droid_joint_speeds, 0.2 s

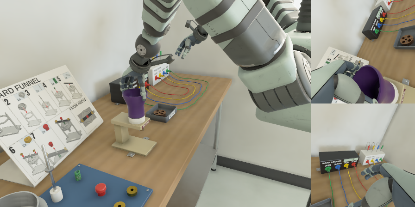R joints 140 42 57 119 69 14 36, 538 -207 1078, 35 37 -86, 72 -70 -1, 73, tips 13 -3 104, 20 82 105, 5 82 105, -8 34 55. L joints 150 28 30 121 30 1 -23, 497 160 1015, 0 0 -100, -96 27 0, 80, tips 12 6 104, 17 -88 104, 3 -85 105, -11 -82 102. Torso joints 714. Base. Camera 23 684 1289, 55 -73 -40, -81 -59 -3

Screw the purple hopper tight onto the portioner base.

[0.00, 0.00, 0.00, 0.01, 0.00, 0.00, 0.00, 0.10, 0.000, 0.000, 0.000, 0.000, 0.000, 0.000, 0.000, 0.000, 0.000, 0.000, 0.000, 0.000, -0.16, 0.55, -0.28, -0.49, -0.97, -1.24, -2.51, 0.20, 0.000, 0.000, 0.000, 0.000, 0.000, 0.000, 0.000, 0.000, 0.000, 0.000, 0.000, 0.000, 0.000, 0.000, 0.000, 0.00]
